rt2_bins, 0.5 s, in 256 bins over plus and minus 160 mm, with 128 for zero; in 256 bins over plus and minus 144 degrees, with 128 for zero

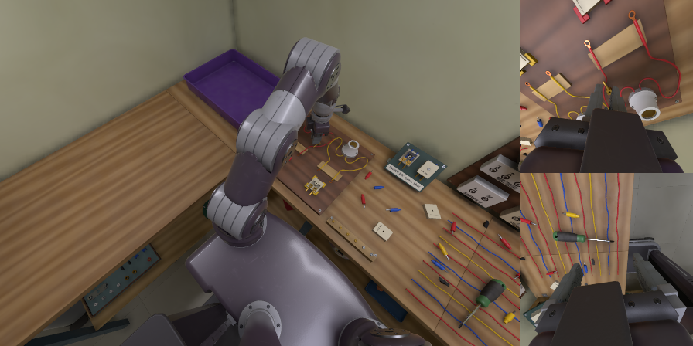R 347 -428 172, 1 0 -100, -99 -13 -1, 94. L 515 267 52, 5 -5 -100, 67 74 -1, 18. Base. Camera -12 46 732, 34 34 -88, 71 -70 0

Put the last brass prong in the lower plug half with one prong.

0 128 128 128 128 128 128 0 126 126 125 130 130 153 207 128 128 128
